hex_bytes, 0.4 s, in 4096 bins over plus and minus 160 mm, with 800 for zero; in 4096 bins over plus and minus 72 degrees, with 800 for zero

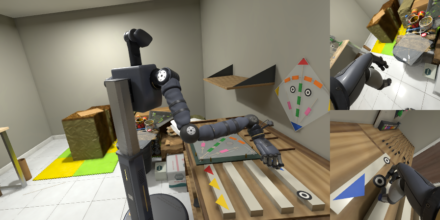R 432 511 658, 1 100 -5, 26 -5 -96, 17, tips 17 23 106, 17 67 107, 6 44 72, -10 41 64, -21 39 58. L -285 364 1611, 0 100 0, 76 0 -65, 33, tips 15 -23 125, 24 -71 126, 6 -71 125, -10 -40 66, -21 -39 59. Base. Camera 1427, -3 27 96, 99 11 0

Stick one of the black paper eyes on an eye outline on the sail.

78C33B7ED80381C60BD1880080480C8008037FF8008008008017F2813800800800800800800800800800A8F800800800800800800800800800800800800800800800800800800
